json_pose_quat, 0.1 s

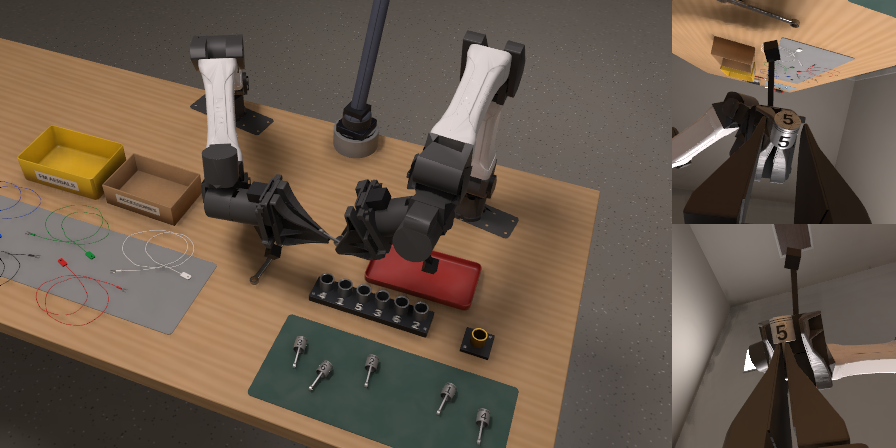R 417 170 164, -19 97 13, -98 -20 6, 4. L 408 208 164, 19 -87 -46, 97 23 -4, 30. Camera 1105 586 1017, -61 -35 -71, -52 86 2
{"right": {"position": [0.417, 0.170, 0.164], "rotation": [0.458, -0.497, 0.435, 0.595], "gripper": 0.004}, "left": {"position": [0.408, 0.208, 0.164], "rotation": [0.398, 0.521, 0.677, -0.335], "gripper": 0.030}}

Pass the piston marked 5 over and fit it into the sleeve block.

{"right": {"rotation": [0.457, -0.497, 0.435, 0.595], "gripper": 0.000}, "left": {"position": [0.406, 0.208, 0.165], "rotation": [0.395, 0.520, 0.678, -0.337], "gripper": 0.045}}
